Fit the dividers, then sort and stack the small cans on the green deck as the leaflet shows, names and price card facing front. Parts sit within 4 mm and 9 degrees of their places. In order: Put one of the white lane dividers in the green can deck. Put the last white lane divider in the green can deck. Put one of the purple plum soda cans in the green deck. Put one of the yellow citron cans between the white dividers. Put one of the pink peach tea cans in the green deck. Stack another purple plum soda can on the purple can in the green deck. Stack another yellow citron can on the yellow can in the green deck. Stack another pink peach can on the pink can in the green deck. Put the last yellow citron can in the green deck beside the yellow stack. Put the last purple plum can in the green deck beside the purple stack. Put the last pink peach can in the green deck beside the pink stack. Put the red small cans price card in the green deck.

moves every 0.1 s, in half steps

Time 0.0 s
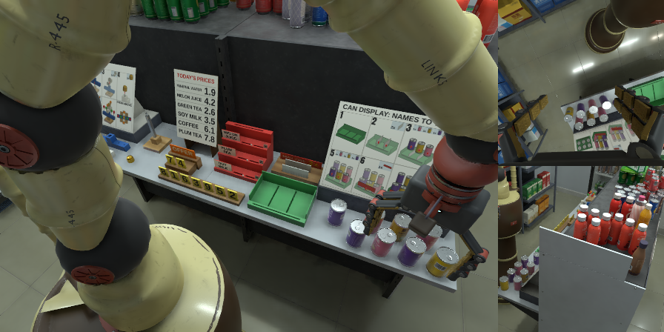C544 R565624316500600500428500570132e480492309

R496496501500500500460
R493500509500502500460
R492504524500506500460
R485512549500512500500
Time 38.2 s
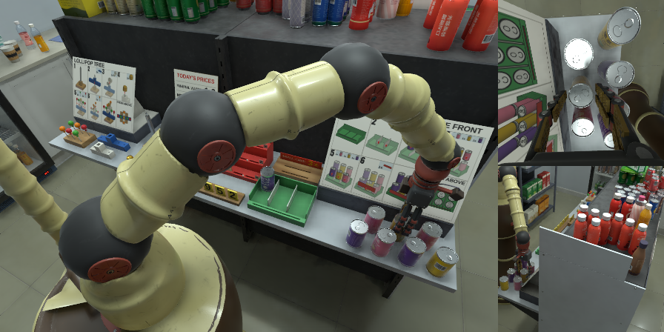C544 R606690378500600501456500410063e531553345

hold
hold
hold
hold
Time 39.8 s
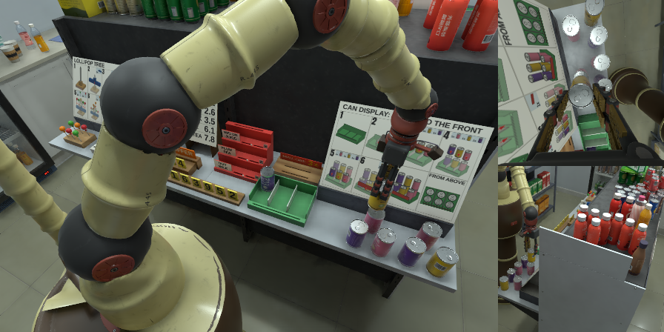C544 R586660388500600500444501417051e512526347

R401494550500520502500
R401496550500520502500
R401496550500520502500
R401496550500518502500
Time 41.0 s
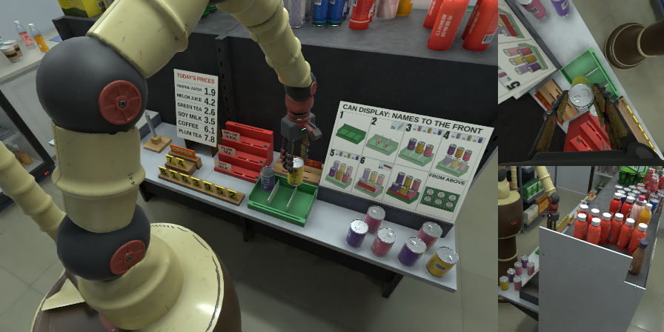C544 R524663420501600500415500448051e482515363

R448558528502510502500
R469570519502506502500
R483572509502504500500
R494558503
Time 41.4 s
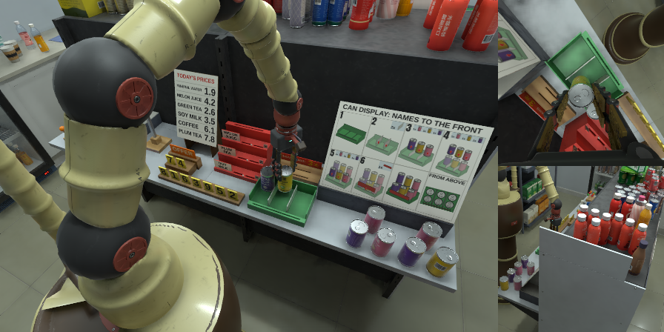C544 R518678424500600500412500452051e482523371

R500538500
R502516498
hold
hold
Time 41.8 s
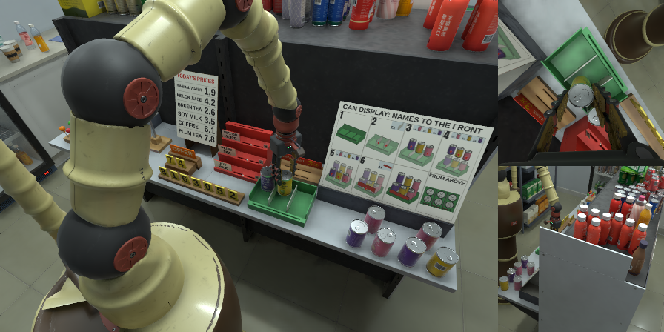C544 R518682424500600500412500452051e484527373

Re512504514
hold
hold
hold
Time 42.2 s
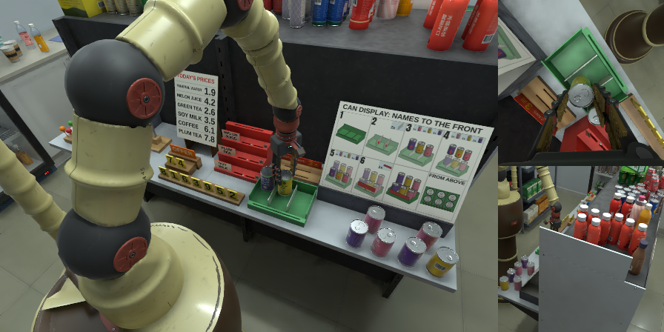C544 R518682425500600500412500452051e484526374

R499500496
R501502496
R502506498
R502506498
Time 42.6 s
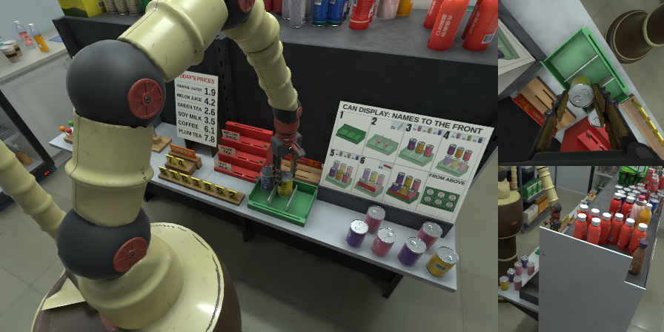C544 R519684424500600500412500452051e485527374

R500506498
R500506498500502500515
R500502498500502500513
hold
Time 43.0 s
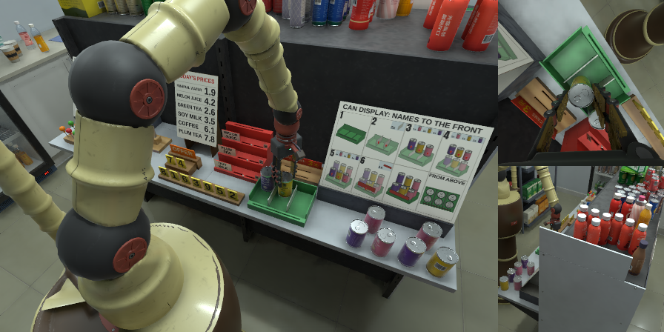C544 R519685424500600500412500452051e485528375

hold
hold
hold
hold
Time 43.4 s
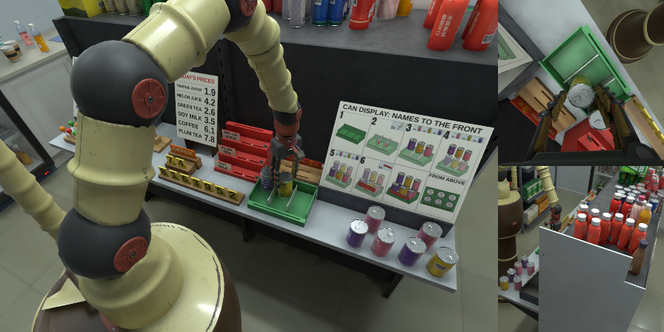C544 R519685425500600500412500452064e485529375

hold
hold
hold
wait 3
R503496495
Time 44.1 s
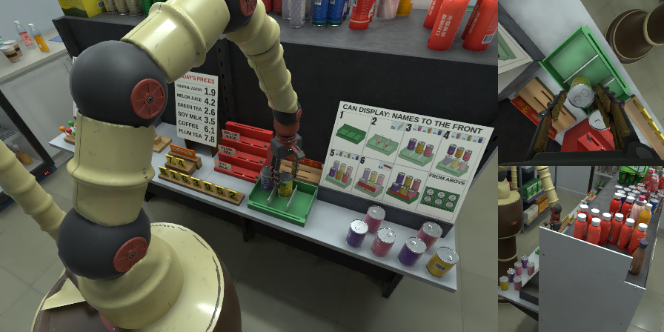C544 R519685424500600500412500452064e485529375

hold
R503496495
hold
hold
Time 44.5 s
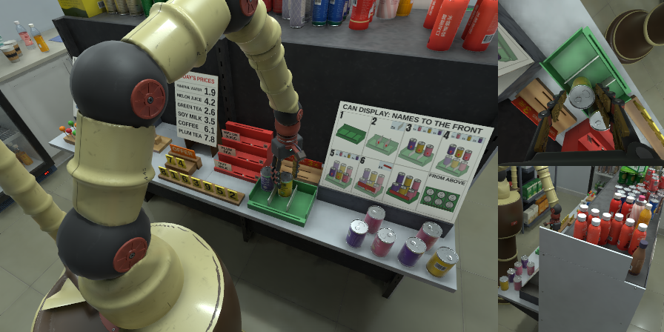C544 R519685424500600500412500452064e486529375

R499482496
R499464496
R505450495
R512450488
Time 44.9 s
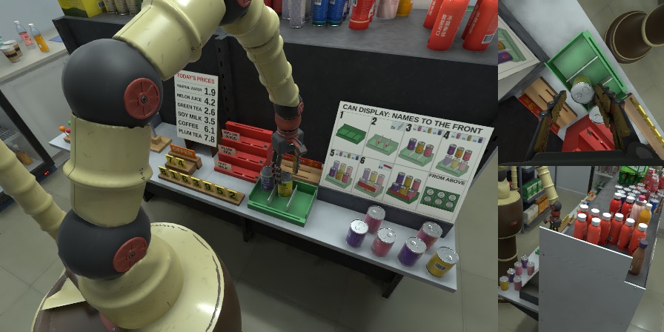C544 R520678424500600500412501452064e484525372

R533464477
R554482467
R576494456
R589496450
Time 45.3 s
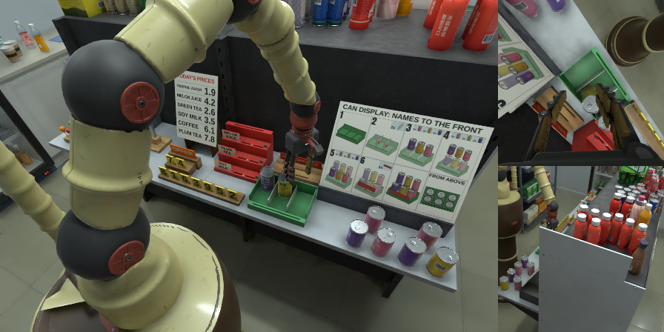C544 R532675417500600500412500452064e489523367

R593496445
R592496443
R592496443
R592496443
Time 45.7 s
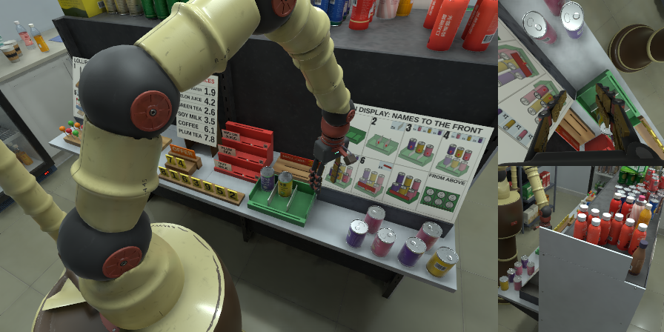C544 R552675406499600501412500452064e499525361

R595496445
R595496447500502498500
R593496445
R591496445
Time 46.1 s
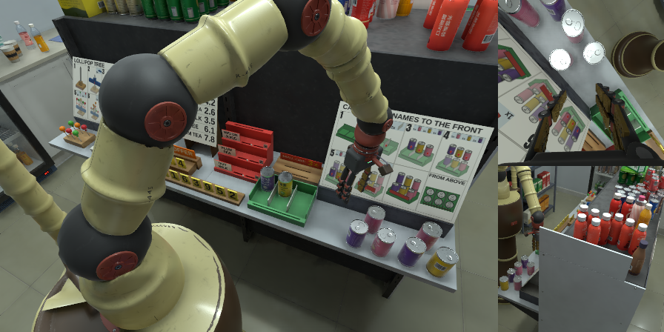C544 R572675395499600501412500453064e509529354

R587496448
R580498453
R559508464
R537518478
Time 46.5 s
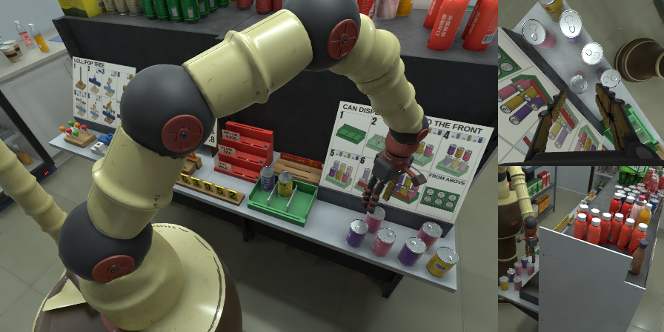C544 R587676386499600501412500453064e518535349

R515528490
R502524498
R496514501
hold
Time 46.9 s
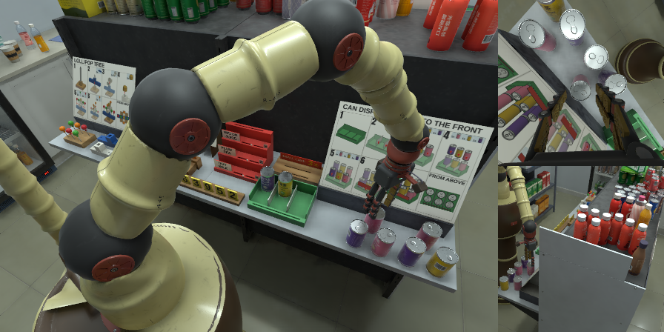C544 R588681386500600500412500453064e520539349

hold
hold
hold
hold
R494496503
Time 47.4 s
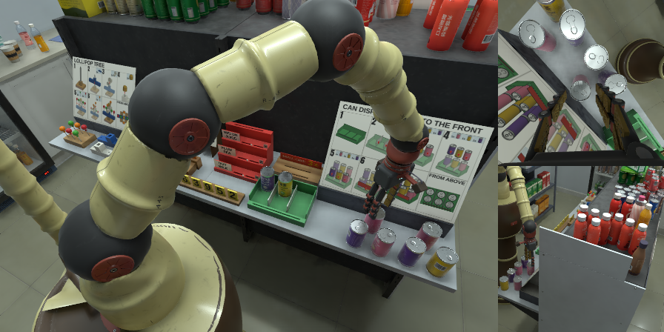C544 R588681386500600500412500453064e520539349

hold
hold
hold
R498506500
R498518502
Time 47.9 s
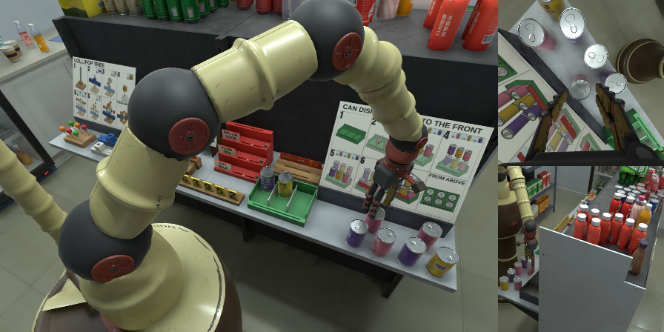C544 R588681386500600500412500453064e520539349

R498530502
R498532502
R496528501
R496520499500500500481
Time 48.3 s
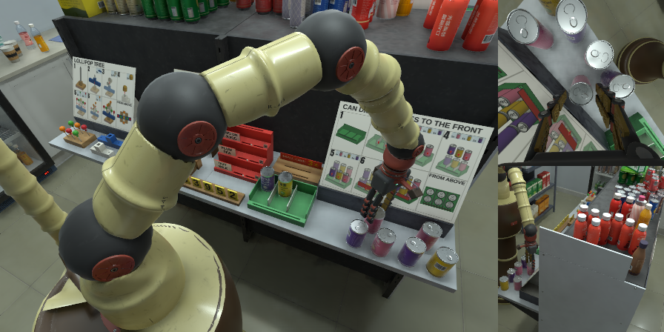C544 R588688387500600500412500453064e523544351

hold
R498498500
R498496500
hold
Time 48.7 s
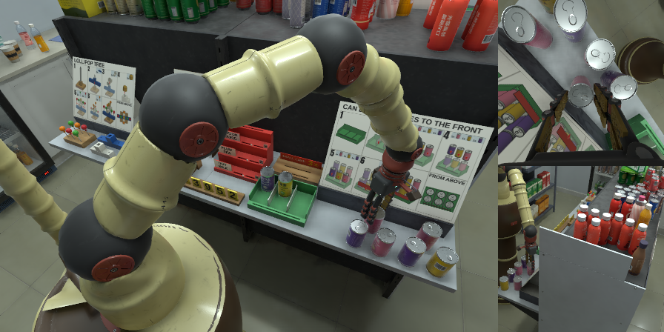C544 R588690386500600500412500453052e523545351

hold
hold
hold
R498494500500500500494
R498480500
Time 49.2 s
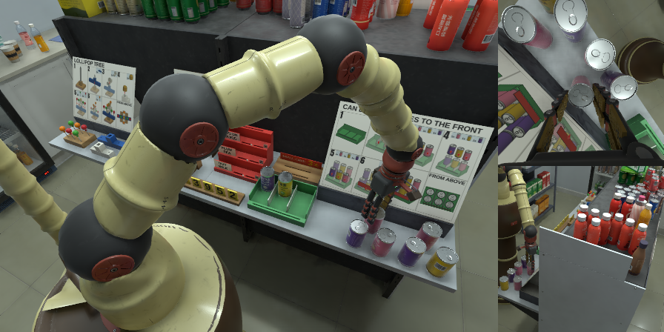C544 R588690387499600500412499453050e523545351

R496458501
R492428501500506498500
R485410504500512500500
R470416513500526500500
